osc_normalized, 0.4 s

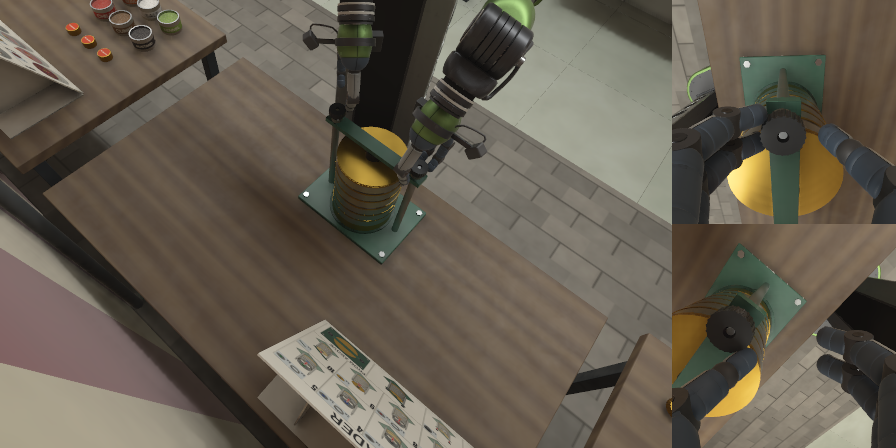R 219 -7 259, 0 0 -100, -91 -41 0, 44, tips 0 -29 145, 12 32 147, -12 32 147. L 326 163 253, 0 -1 -100, 89 -45 1, 38, tips 0 35 145, 12 -21 147, -12 -20 147. Base. Camera 788 148 851, -45 -12 -89, -35 93 6

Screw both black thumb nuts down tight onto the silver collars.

[0.148, -0.097, -0.014, -0.004, 0.003, 0.141, 0.24, 0.000, 0.001, -0.001, 0.000, -0.016, 0.000, 0.000, -0.019, 0.000, 0.003, 0.005, -0.005, 0.003, 0.002, -0.008, 0.66, 0.000, -0.076, -0.019, 0.000, 0.051, -0.021, 0.000, 0.052, -0.020, 0.000, 0.000, 0.000]
